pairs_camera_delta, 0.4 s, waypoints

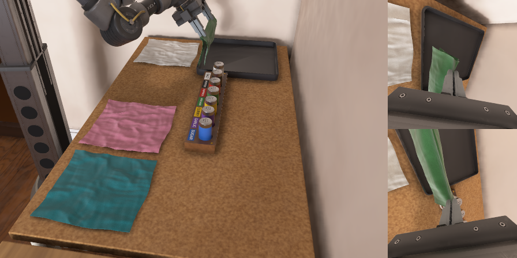R 33 -359 1298, 55 73 41, 81 -35 -47, 2. L 68 -467 1437, 55 72 41, 81 -35 -48, 2. Base. Camera 677, 0 -80 -61

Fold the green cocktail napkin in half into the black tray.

R: position x=+2 y=+1 z=+1 rotation rx=-0.1 ry=-0.1 rz=+0.1 grip=-2 | L: position x=+3 y=+1 z=+2 rotation rx=-0.1 ry=-0.1 rz=+0.1 grip=-2 | base forward=+33 left=+1 turn_left=+2.6
